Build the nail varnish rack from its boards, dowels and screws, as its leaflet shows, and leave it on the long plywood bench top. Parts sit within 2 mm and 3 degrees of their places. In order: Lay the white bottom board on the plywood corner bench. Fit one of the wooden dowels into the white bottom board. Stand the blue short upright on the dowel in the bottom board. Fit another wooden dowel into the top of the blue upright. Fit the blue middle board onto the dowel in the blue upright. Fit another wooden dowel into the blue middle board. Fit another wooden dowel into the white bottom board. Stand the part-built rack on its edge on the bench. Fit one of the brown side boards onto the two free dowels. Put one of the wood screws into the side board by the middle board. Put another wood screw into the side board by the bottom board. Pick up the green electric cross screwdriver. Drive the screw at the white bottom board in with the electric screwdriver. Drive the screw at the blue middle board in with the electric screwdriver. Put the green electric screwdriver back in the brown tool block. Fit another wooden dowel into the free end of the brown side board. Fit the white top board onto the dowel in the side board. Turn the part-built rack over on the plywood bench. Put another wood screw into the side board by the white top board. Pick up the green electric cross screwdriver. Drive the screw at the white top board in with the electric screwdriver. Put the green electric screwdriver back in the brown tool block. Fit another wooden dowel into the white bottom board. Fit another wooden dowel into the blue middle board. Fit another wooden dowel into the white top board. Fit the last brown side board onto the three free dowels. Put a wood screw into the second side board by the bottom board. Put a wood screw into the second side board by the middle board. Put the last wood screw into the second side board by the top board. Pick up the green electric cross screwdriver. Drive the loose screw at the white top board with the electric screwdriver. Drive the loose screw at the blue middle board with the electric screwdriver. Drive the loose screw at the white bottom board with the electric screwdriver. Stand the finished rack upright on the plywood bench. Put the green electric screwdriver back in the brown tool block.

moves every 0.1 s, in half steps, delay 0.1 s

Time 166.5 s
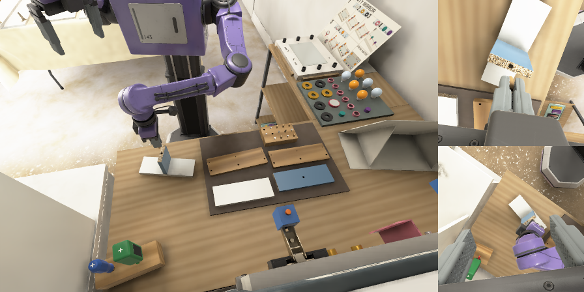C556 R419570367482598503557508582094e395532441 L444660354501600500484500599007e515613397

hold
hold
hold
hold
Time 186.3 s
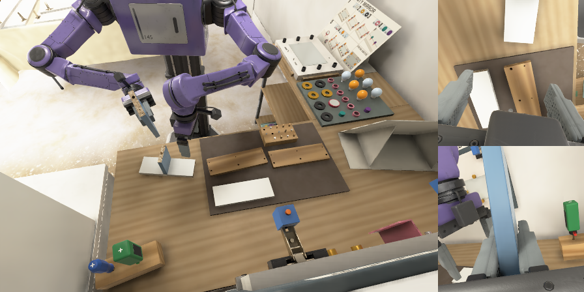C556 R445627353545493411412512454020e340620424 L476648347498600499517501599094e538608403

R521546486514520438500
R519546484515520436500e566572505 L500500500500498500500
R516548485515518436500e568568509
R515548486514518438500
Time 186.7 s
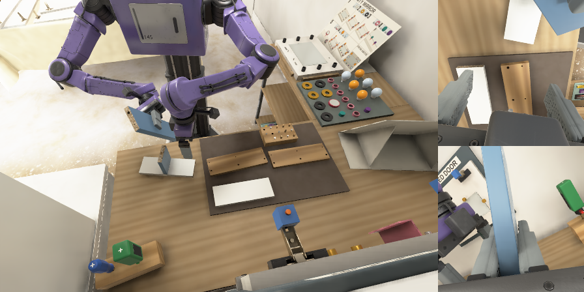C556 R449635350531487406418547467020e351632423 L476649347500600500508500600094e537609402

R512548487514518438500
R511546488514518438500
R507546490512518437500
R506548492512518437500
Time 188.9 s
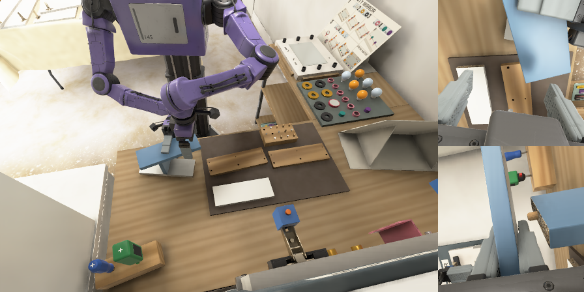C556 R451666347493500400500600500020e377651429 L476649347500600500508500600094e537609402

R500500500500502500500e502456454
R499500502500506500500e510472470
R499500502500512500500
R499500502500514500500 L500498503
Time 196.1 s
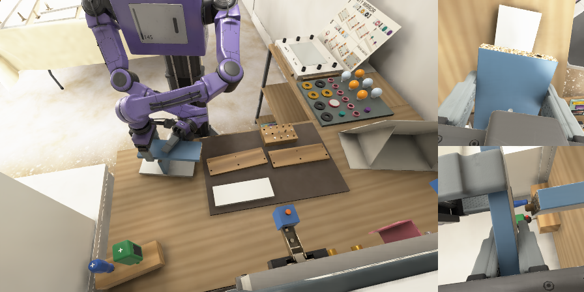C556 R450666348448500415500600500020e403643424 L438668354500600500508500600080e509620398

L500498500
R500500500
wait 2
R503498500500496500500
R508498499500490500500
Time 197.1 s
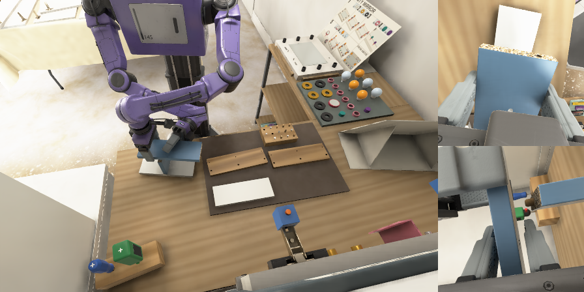C556 R452666347455500411500600500034e400643424 L438668354500600500508500600080e509620399

R520500497500478500500
R521500496500476500500
R521500496500476500500
R520500497500476500500
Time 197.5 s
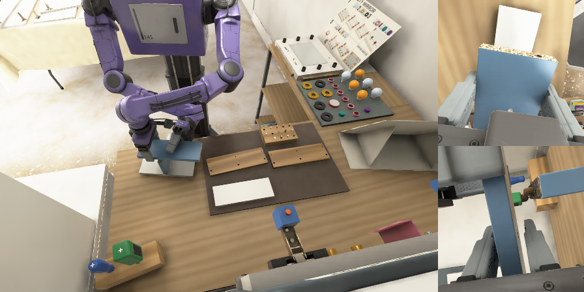C556 R455666347467500406500600500034e396644423 L438668354500600500508500600080e509620399

R520500497500476500500
R520500497500476500500
R520500497500478500500
R517500498500478500500
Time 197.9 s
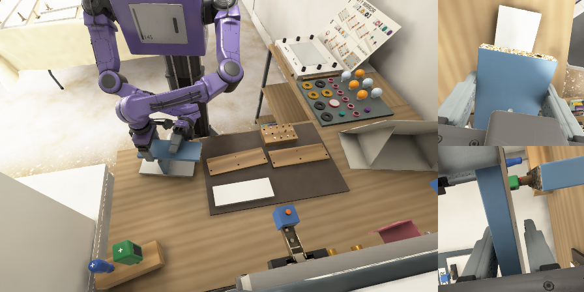C556 R458666346481500402500600500034e391643422 L438668354500600500508500600080e509620399

R514500498500482500500
R508500499
R504500501
hold
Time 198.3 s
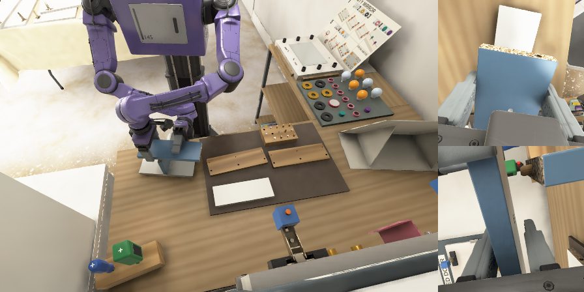C556 R461666346491500400500600500034e387643421 L438668354500600500508500600080e509620399

hold
hold
R500500500500500500466
hold
hold
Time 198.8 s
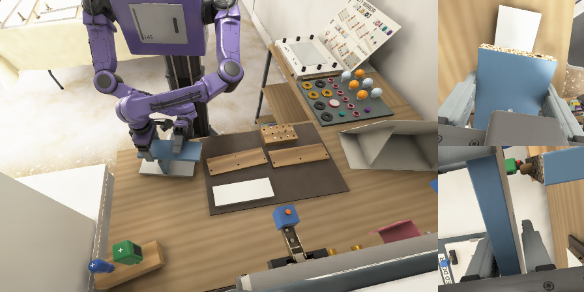C556 R461666346492500400500600500020e387643421 L438668354500600500508500600080e509620399

hold
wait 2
L500498500500500500514
hold
hold
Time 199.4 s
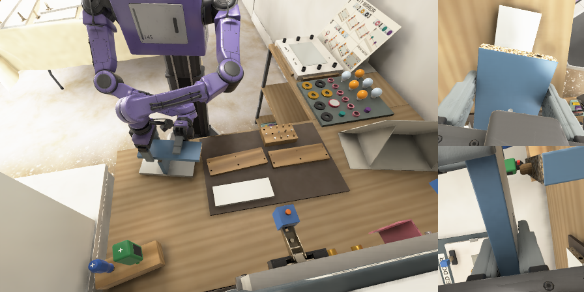C556 R461666346492500400500600500020e387643421 L438668354500600500508500600094e509620398

hold
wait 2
L499488502
L499468502
L499444502
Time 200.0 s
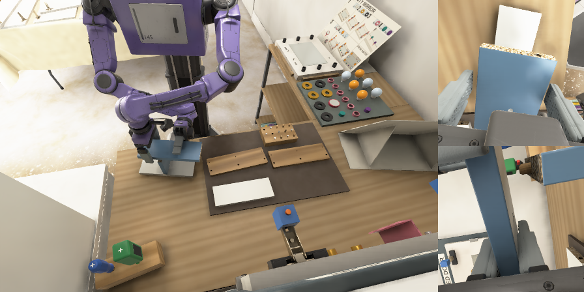C556 R461666346492500400500600500020e387643421 L438667354500600500508500600094e509619398

L502430501
L506422499
L512422497
R490492503e488504503 L532436491
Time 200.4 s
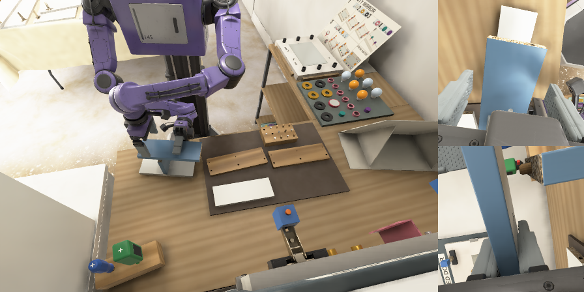C556 R461666346492500400500600500020e387643421 L438656354500600500508500600094e509614397

R472482504 L556458485
R454476505 L585478476e564492505
R442476504 L610488470e577498510
R449490504 L626492469
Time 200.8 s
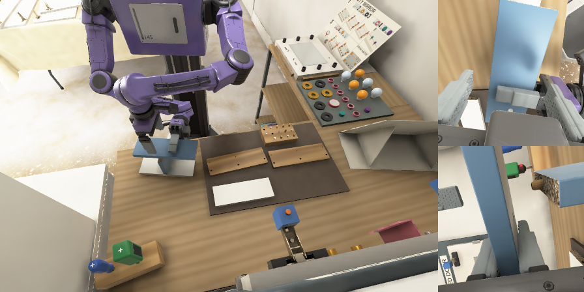C556 R456664346492500400500600500020e383643421 L448648351499600500508500600094e516609396

R468512503 L635496476
R486522502 L626502485
R497518500 L604508495
L570510500
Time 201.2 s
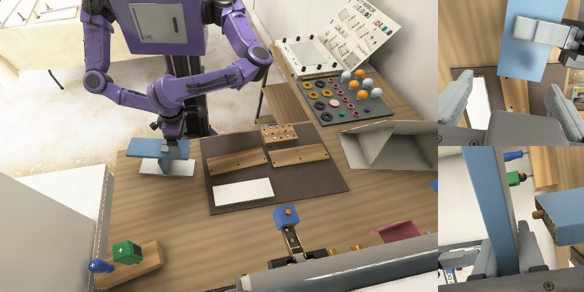C556 R451665347492500400500600500020e377643421 L469648347499600500508500600094e531609400

hold
L512502501
hold
R499500502
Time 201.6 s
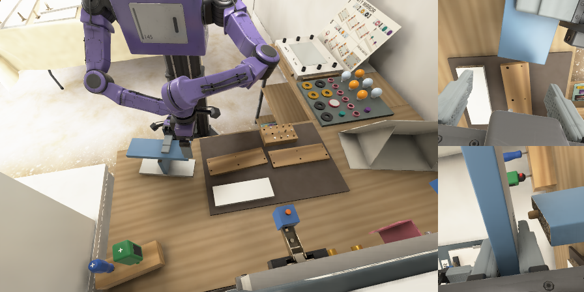C556 R451666346492500400500600500020e377643421 L476649347500600500508500600094e538609403

hold
hold
L499500502
hold
L496500502
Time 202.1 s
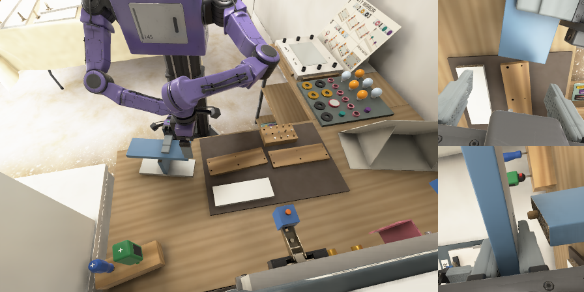C556 R451666347492500400500600500020e377643421 L476649347500600500508500600094e538609403

hold
L499500502
hold
hold
R500510500
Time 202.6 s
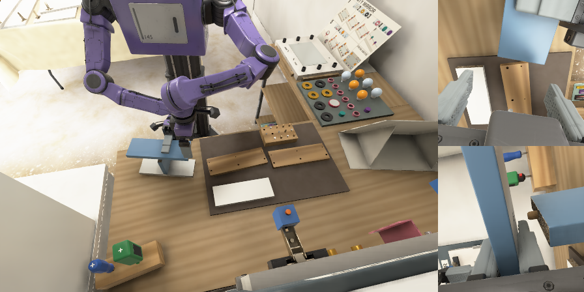C556 R451666347492500400500600500020e377643421 L476649347500600500508500600094e538609403

R502520501
R502526501
R502524501
R500516500500500500500
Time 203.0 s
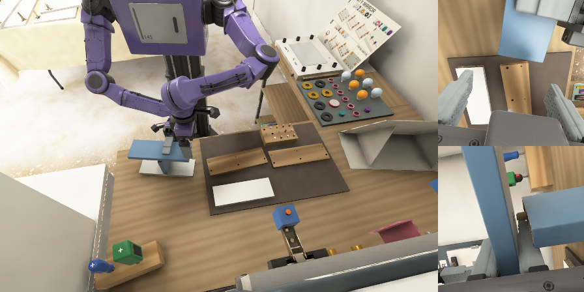C556 R451669347492500400500600500020e378643422 L476649347500600500508500600094e538609403

R500508500
hold
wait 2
R500510500
R500516500
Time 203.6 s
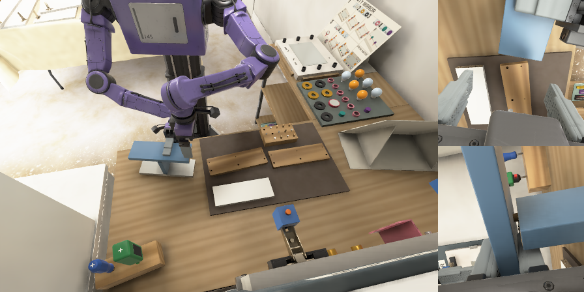C556 R451670347492500400500600500020e379644422 L476649348500600500508500600094e538609403

R500522500
R500524500
R500522500
hold
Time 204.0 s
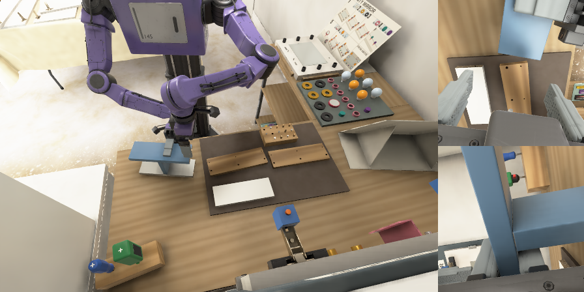C556 R451671347492500400500600500020e379644422 L476649348500600500508500600094e538609403

hold
hold
R497510500 L519508504
R497502500 L538512516500498500500
R499500502 L561516528500496500500
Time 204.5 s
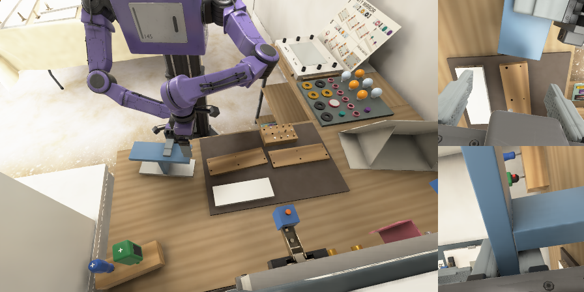C556 R451671347492500400500600500020e379644422 L476649348500600500508500600094e538609403

R500500500498500499530 L577516540500494500500
L598516553503494500500
L617518565503492500500
R499498502500500500500 L629518571503492500500
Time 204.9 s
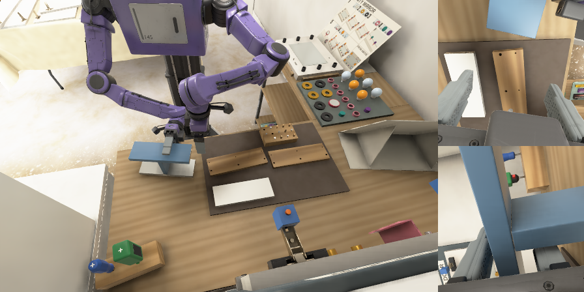C556 R451672346492500400500600500050e379644422 L488652354500600499505501600094e549611410

R501498506e498506506 L634516575500492500500e600492610
R502500524 L635514576501492498500e593480617
R504500548 L634512578501490498460
R506500569 L637512577501490498460
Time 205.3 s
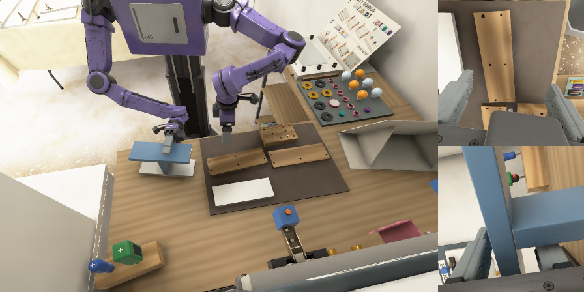C556 R451671348492500400500600500050e379645423 L510655366499600500501500600094e566610428

R506500579 L637514577501490498460
R506500582499500504500 L637516577501490498464
R504498578502500511500 L634518575500488500500
R500498567502500531500e490520523 L632524574502488501500
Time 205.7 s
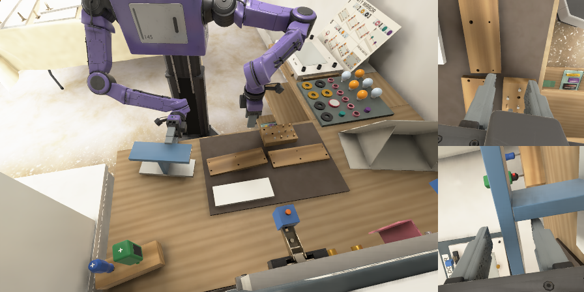C556 R452671360492500400500600500050e377647426 L533657380500600500495500600024e578599450

R495496554504502551500 L629532574502488501500
R492496541506502569500 L625550571501488498500
R490494533508500576500 L613568562501488498500
R490498527507500580500 L587586547
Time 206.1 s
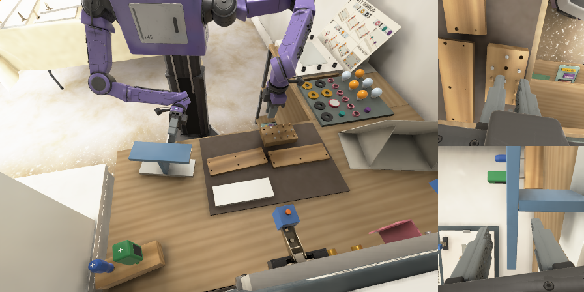C556 R452671370492500400475597502050e375650429 L554663392500600500488500599018e579584469

R489498522507500580500e484506511 L556592532
R488500516507500578500e486506512 L528586516500498500500
R488500513507500575500e484506511 L510568507
R488498509506498572500e487502508 L502542501
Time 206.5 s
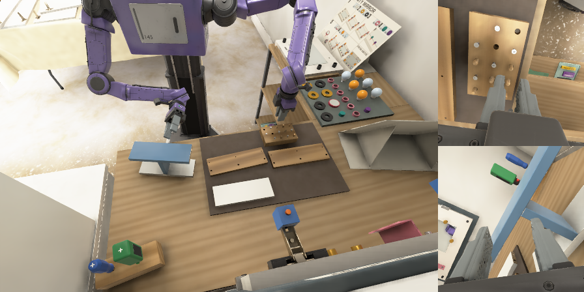C556 R450670374492501400434575506050e372651430 L566677399500600501485499599018e579583472

R490500507506498569500
R489500504505500564500
R490502503505500561500
R490502503505500561500
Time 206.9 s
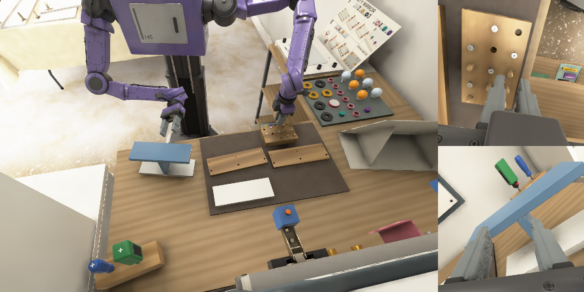C556 R448670375493501400410543507050e370651431 L567683399500600500484500599018e579585470

R490502500505498561500
R490502497507500565500
R486504495506500569500e488500503
R488504493507500575500e489500504
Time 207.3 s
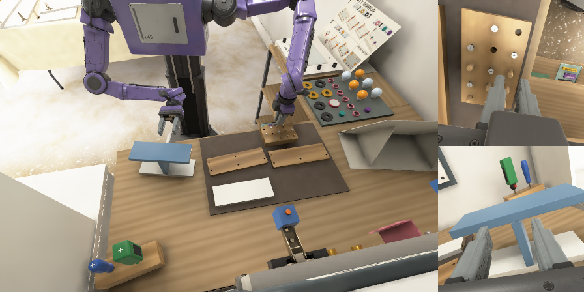C556 R446671376493501400401508507050e368650431 L567683399500600500484500599018e579585470

R486504492507498578500e488498503
R486502492506498579500e488496499
R486502492505500581500e488496499
R484502491505500581500e490496497
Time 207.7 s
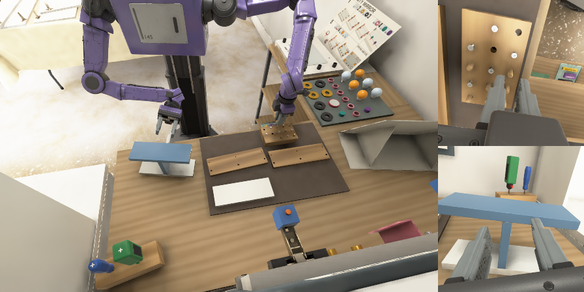C556 R444671374493501400407464506050e366650432 L567683399500600500484500599018e579585470

R486502489506500579500e490494497
R486502489506500579500e490494497
R486500492507500580500e488494499
R484500491507500580500
